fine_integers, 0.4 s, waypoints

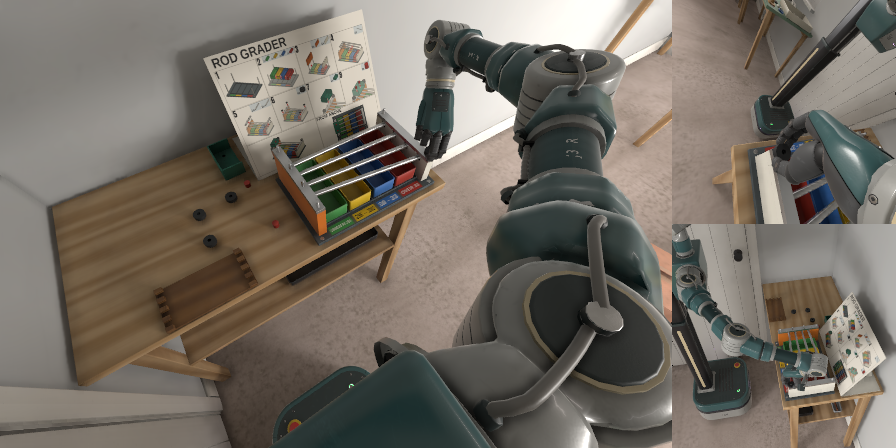R 433 -518 110, -1 -1 -100, -79 62 0, 20, tips 17 32 124, 23 65 125, 6 67 125, -10 43 56, -22 42 51. Base. Head -32 59. Camera 109 -42 630, 44 -27 -85, -53 -85 0
43325,-51819,11002,13678,-28170,48,1964,1658,3151,12363,2321,6486,12458,575,6745,12525,-999,4283,5583,-2193,4206,5107,0,0,0,-5591,10220

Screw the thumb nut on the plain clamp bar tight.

43419,-51751,11003,549,-31437,80,473,1488,4569,11861,2221,5787,12243,542,5563,12108,-1011,4309,5578,-2114,4125,5150,18,-8,3,-5588,10219
